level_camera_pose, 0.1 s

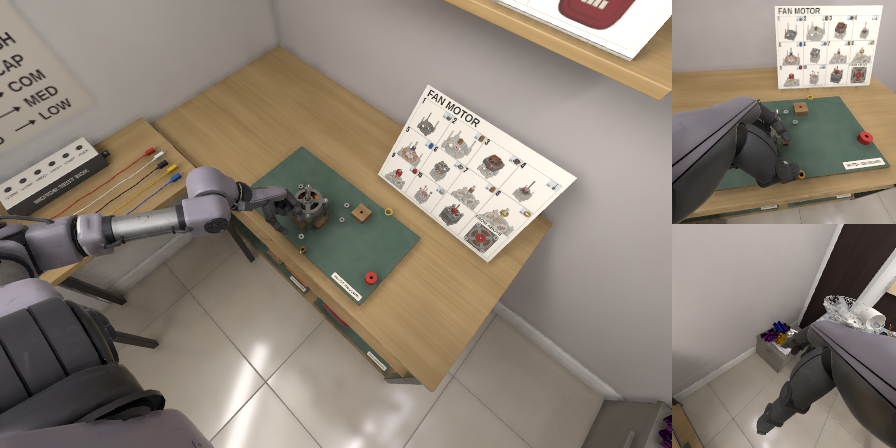R 430 587 -134, 12 94 32, 94 0 -35, 96, tips 15 -12 123, 26 105 124, 5 106 125, -16 106 122, -40 102 103. L -114 696 358, 40 84 -37, -55 -10 -83, 20, tips 15 -22 124, 22 -69 125, 5 -43 74, -11 -40 66, -27 -38 59. Base. Head 43 63. Camera 833, 0 89 45, 100 0 0
R607647216512594532594500465096t500500500i500500500m500500500r500500500l500500500 L471674339540584463445490417020t500500500i500500500m500500500r500500500l500500500 B500500500 E500500

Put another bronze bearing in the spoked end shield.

R608647216 L471686339542582461446488417015t500499500i500504500r500500499
